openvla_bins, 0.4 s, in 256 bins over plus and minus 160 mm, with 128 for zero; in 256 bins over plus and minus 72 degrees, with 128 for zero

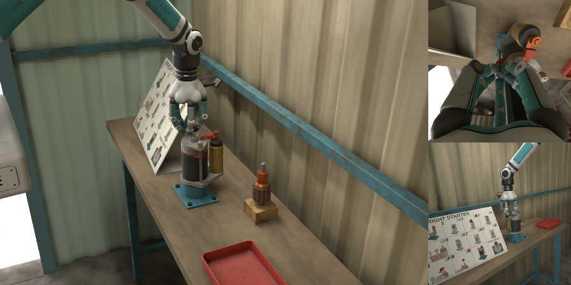R -75 -45 1303, -1 89 45, -39 42 -82, 20, tips 0 -17 147, 17 -5 147, 11 15 147, -11 14 147, -17 -5 147. Camera 757, 0 -89 -45

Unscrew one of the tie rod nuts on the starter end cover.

128 129 128 128 130 129 0 128 129 127 122 130 128 124 123 128 131 123 128 134 130 128
